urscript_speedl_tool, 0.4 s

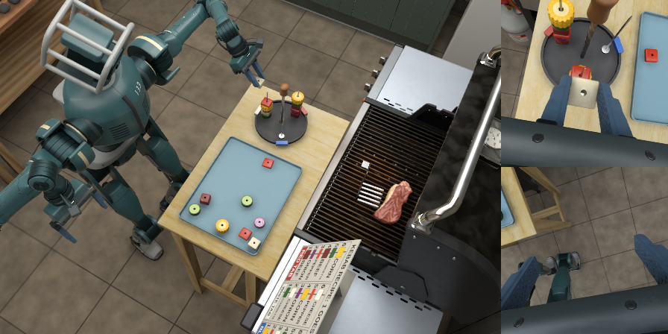R -446 1168 484, 24 96 -17, -56 -1 -83, 110. L 25 1259 1052, 49 82 -29, -50 0 -86, 31. Base. Camera 1453, 0 87 49, 100 0 0

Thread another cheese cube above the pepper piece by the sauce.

speedl(in_tool([0.000, 0.000, 0.000, 0.00, 0.00, 0.00]), a=5) # right
rq_move(0) # right
speedl(in_tool([0.042, -0.002, 0.032, 0.00, 0.00, 0.00]), a=5) # left
rq_move(196) # left
set_base([0.000, 0.000, 0.000])
